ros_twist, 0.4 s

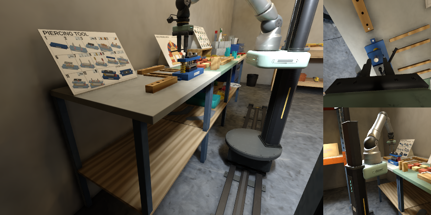R 582 306 982, 0 0 -100, 79 -61 0, 33. Base. Camera 523 1250 1020, 18 -91 -38, -98 -18 -3

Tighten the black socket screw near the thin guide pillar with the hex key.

twist: {linear: {x: 0.029, y: -0.158, z: 0.001}, angular: {x: 0.00, y: 0.00, z: 0.47}}
gripper: {position: 0.033}
cmd_vel: {linear: {x: 0.000, y: 0.000}, angular: {z: 0.000}}
